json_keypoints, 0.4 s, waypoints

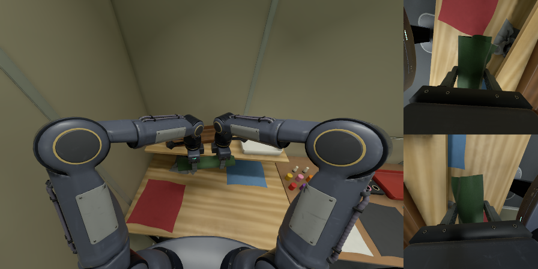R 450 -88 310, 0 0 -100, -99 -13 0, 60. L 436 35 310, 0 0 -100, 99 12 0, 60. Base. Head 0 42. Camera 57 -1 836, 74 0 -67, 0 -100 0
{"right": {"points": [449.9, -88.0, 430.1, 489.4, -82.7, 310.1, 410.5, -93.0, 310.1]}, "left": {"points": [435.8, 35.2, 430.0, 475.3, 40.2, 310.0, 396.3, 30.3, 310.0]}, "base": [0.0, 0.0, 0.000], "head": [-0.001, 0.735]}

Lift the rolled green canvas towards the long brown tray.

{"right": {"points": [450.4, -87.6, 429.9, 488.9, -82.6, 309.9, 411.8, -92.7, 309.9]}, "left": {"points": [436.0, 35.4, 430.1, 474.5, 40.3, 310.1, 397.6, 30.5, 310.0]}, "base": [6.5, 8.3, 0.007], "head": [-0.001, 0.736]}
